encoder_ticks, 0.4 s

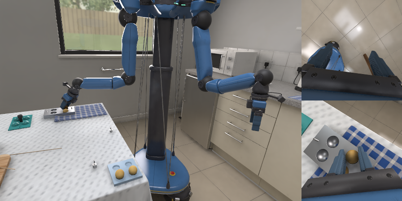R joints 76 -6 96 -20 -57 -146, 123 -652 46, -15 -59 -79, -97 25 0, 33. L joints 37 10 105 1 -111 -147, 420 468 156, 7 4 -100, 94 -35 6, 94. Torso joints 723. Base. Camera 1206 16 526, -94 -6 -34, -8 100 5
2912,1976,3142,1820,1395,389,33,2471,2167,3241,2060,789,376,94,723,0,0,2048

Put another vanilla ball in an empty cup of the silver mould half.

2912,1976,3139,1820,1398,390,48,2471,2167,3241,2060,789,376,94,723,0,0,2048
